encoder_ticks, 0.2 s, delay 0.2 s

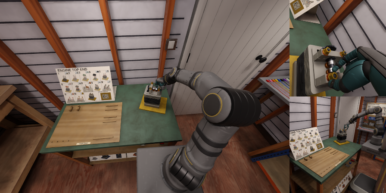R joints 44 17 43 108 18 29 -47, 524 22 229, 1 1 -100, 88 47 1, 8, tips 9 26 105, 17 54 105, 6 38 58. Torso joints 577. Base. Camera 17 154 746, 65 -4 -76, -6 -100 0
2547,2243,2532,3271,2249,2377,1514,8,9,26,105,17,54,105,6,38,58,577,0,0,2048

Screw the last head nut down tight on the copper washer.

2547,2243,2532,3271,2249,2377,1514,0,8,38,104,20,41,103,6,38,57,577,0,0,2048
